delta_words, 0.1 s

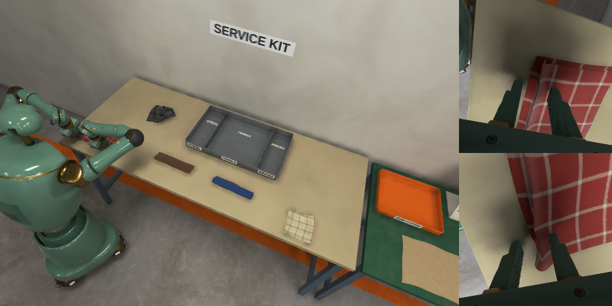R -661 1262 1005, 7 98 18, 34 -19 92, 33. L -847 1261 1084, 7 98 20, 35 -21 91, 33. Base. Camera 1287, 5 78 62, 100 -7 0

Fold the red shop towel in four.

R left 2 up 4 near 6 tipnear 5 tipleft 2 open 11 L left 2 up 3 near 6 tipnear 5 tipleft 2 open 11 B500500500
